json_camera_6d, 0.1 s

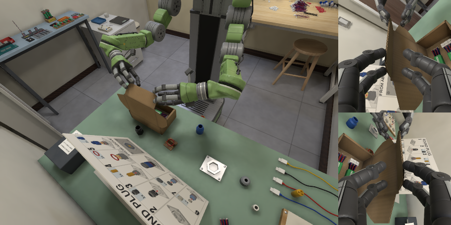R -154 -115 639, 49 81 -32, -38 -13 -92, 26, tips 18 -21 147, 18 21 146, -18 21 146, -18 -21 146. L -39 -57 584, -93 10 35, 36 13 92, 26, tips 19 21 147, 18 -22 146, -18 -21 147, -18 21 146. Base. Camera 626, -8 -60 -80
{"right": {"position": [-0.154, -0.115, 0.639], "rotation": [0.783, -0.572, -0.243, -0.380, -0.132, -0.916], "gripper": 0.026, "thumb": [0.018, -0.021, 0.147], "index": [0.018, 0.021, 0.146], "middle": [-0.018, 0.021, 0.146], "ring": [-0.018, -0.021, 0.146]}, "left": {"position": [-0.039, -0.057, 0.584], "rotation": [-0.043, -0.987, 0.157, 0.365, 0.131, 0.922], "gripper": 0.026, "thumb": [0.019, 0.021, 0.147], "index": [0.018, -0.022, 0.146], "middle": [-0.018, -0.021, 0.147], "ring": [-0.018, 0.021, 0.146]}, "base": [0.000, 0.000, 0.000]}

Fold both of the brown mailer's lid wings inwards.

{"right": {"position": [-0.173, -0.141, 0.648], "rotation": [0.745, -0.578, -0.332, -0.433, -0.042, -0.900], "gripper": 0.026, "thumb": [0.018, -0.021, 0.147], "index": [0.018, 0.021, 0.146], "middle": [-0.018, 0.021, 0.146], "ring": [-0.018, -0.021, 0.147]}, "left": {"position": [-0.006, -0.060, 0.571], "rotation": [-0.091, -0.993, 0.069, 0.394, 0.028, 0.919], "gripper": 0.025, "thumb": [0.019, 0.021, 0.147], "index": [0.018, -0.021, 0.146], "middle": [-0.018, -0.022, 0.146], "ring": [-0.018, 0.020, 0.146]}, "base": [0.000, 0.000, 0.000]}
